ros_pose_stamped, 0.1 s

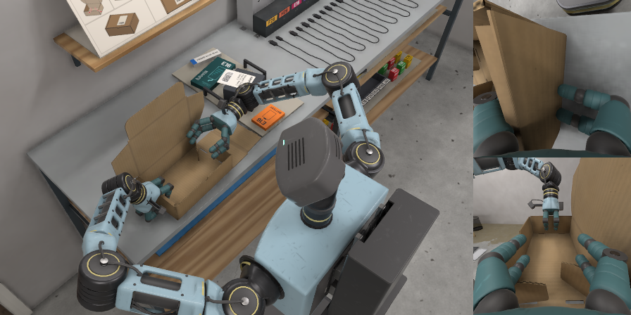R 511 -108 94, -1 98 -18, 100 1 1, 76, tips 19 -46 131, 19 46 131, -19 47 131, -19 -45 131. L 506 85 9, 1 -49 -87, -1 87 -49, 11, tips 19 14 107, 19 -14 107, -19 -14 107, -19 13 105. Base. Camera -169 466 1122, 43 -46 -78, -76 -65 -3
right_pose: {position: {x: 0.5114, y: -0.1082, z: 0.0939}, orientation: {x: -0.540, y: -0.547, z: -0.452, w: 0.453}}
right_gripper: {position: 0.0756}
right_thumb: {thumb_x: 0.0185, thumb_y: -0.0458, thumb_z: 0.1312}
right_index: {index_x: 0.0186, index_y: 0.0460, index_z: 0.1314}
right_middle: {middle_x: -0.0186, middle_y: 0.0466, middle_z: 0.1312}
right_ring: {ring_x: -0.0186, ring_y: -0.0450, ring_z: 0.1309}
left_pose: {position: {x: 0.5064, y: 0.0853, z: 0.0090}, orientation: {x: -0.006, y: 0.968, z: -0.251, w: 0.005}}
left_gripper: {position: 0.0111}
left_thumb: {thumb_x: 0.0187, thumb_y: 0.0137, thumb_z: 0.1067}
left_index: {index_x: 0.0186, index_y: -0.0136, index_z: 0.1067}
left_middle: {middle_x: -0.0186, middle_y: -0.0138, middle_z: 0.1069}
left_ring: {ring_x: -0.0186, ring_y: 0.0130, ring_z: 0.1052}
base: {forward: 0.0000, left: 0.0000, turn_left: 0.000}

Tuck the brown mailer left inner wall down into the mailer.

right_pose: {position: {x: 0.5139, y: -0.1077, z: 0.0927}, orientation: {x: -0.540, y: -0.546, z: -0.452, w: 0.453}}
right_gripper: {position: 0.0754}
right_thumb: {thumb_x: 0.0185, thumb_y: -0.0453, thumb_z: 0.1313}
right_index: {index_x: 0.0186, index_y: 0.0459, index_z: 0.1314}
right_ring: {ring_x: -0.0186, ring_y: -0.0470, ring_z: 0.1319}
left_pose: {position: {x: 0.5086, y: 0.0846, z: 0.0082}, orientation: {x: -0.006, y: 0.967, z: -0.254, w: 0.004}}
left_gripper: {position: 0.0000}
left_thumb: {thumb_x: 0.0187, thumb_y: 0.0101, thumb_z: 0.1055}
left_index: {index_x: 0.0186, index_y: -0.0077, index_z: 0.1033}
left_middle: {middle_x: -0.0186, middle_y: -0.0087, middle_z: 0.1037}
left_ring: {ring_x: -0.0186, ring_y: 0.0076, ring_z: 0.1038}
